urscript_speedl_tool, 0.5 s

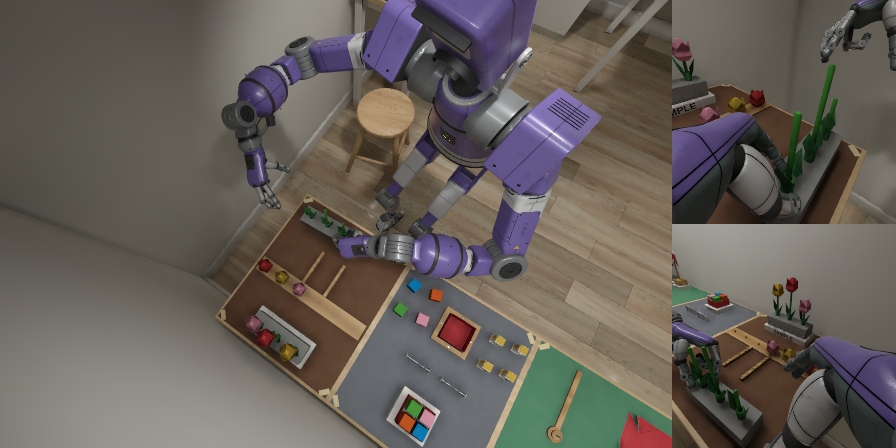R -191 831 395, 49 87 -11, -23 0 -97, 96, tips 15 -11 123, 24 106 124, 6 106 125, -10 40 66. L -10 940 283, -21 80 57, 94 -1 35, 15, tips 15 -25 125, 15 -68 126, 7 -43 74, -10 -41 66. Base. Camera 998, -4 95 32, 100 4 0

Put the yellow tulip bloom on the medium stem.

speedl(in_tool([-0.007, 0.137, 0.053, -0.25, -0.38, 0.09]), a=5) # right
rq_move(82) # right
set_thumb([-0.001, 0.033, 0.002]) # right
set_index([0.000, -0.039, 0.002]) # right
set_middle([0.000, -0.039, 0.000]) # right
set_ring([0.000, 0.000, 0.000]) # right
speedl(in_tool([-0.023, 0.012, -0.155, -0.06, -0.11, -0.18]), a=5) # left
rq_move(207) # left
set_thumb([0.000, 0.002, 0.000]) # left
set_index([0.000, -0.002, 0.000]) # left
set_middle([0.000, 0.000, 0.000]) # left
set_ring([0.000, 0.000, 0.000]) # left
set_base([0.000, 0.000, 0.000])
